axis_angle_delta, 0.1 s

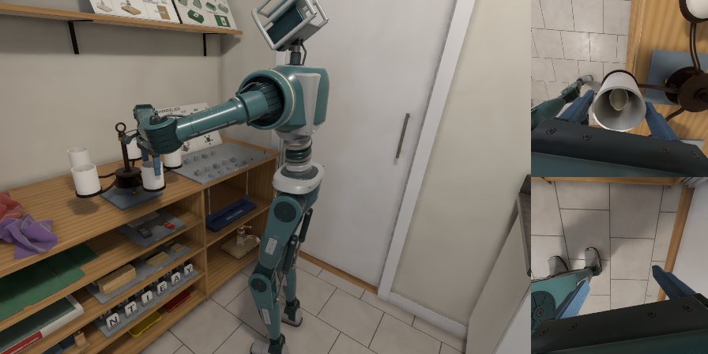R 83 -329 482, 0 0 -100, 0 -100 0, 110. L 476 279 989, 0 -1 -100, 91 -40 0, 86. Base. Camera -291 1057 1421, 33 -85 -41, -92 -38 5

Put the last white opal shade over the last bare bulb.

right position: 0.0 0.0 0.0
left position: 0.0 0.0 0.0; rotation: 0.47 0.88 0.00 0.3; gripper: 8.8
base: 0.0 0.0 0.0
